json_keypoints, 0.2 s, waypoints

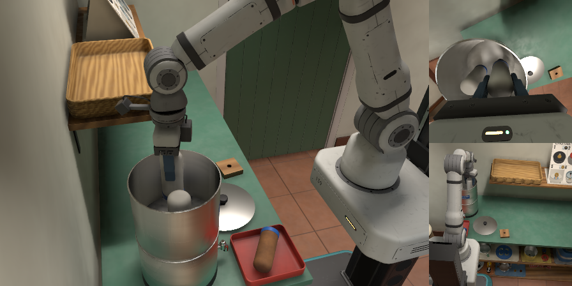R 587 -4 305, 0 0 -100, -28 -96 0, 46. Camera 664 576 797, -23 -77 -59, -96 27 2
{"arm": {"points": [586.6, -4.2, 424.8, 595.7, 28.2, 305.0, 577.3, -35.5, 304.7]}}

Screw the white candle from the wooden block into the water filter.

{"arm": {"points": [586.5, -3.6, 399.1, 594.8, 23.6, 279.2, 578.9, -30.5, 279.1]}}
